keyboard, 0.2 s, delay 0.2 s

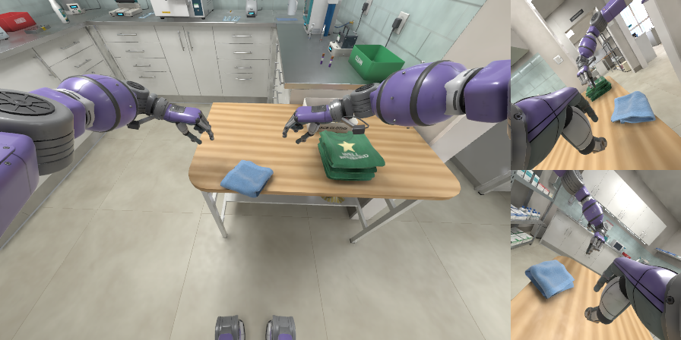R 124 381 441, -35 93 9, -91 -36 20, 21, tips 15 22 125, 15 72 126, 7 43 75, -10 40 66. L -173 391 444, 38 93 0, -93 38 -1, 20, tips 15 -22 124, 16 -71 125, 6 -44 74, -10 -40 66. Base. Head 0 52. Camera 1311, 0 78 62, 100 0 0

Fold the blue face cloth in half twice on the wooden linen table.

R> f2 s20 i1 e4 j2
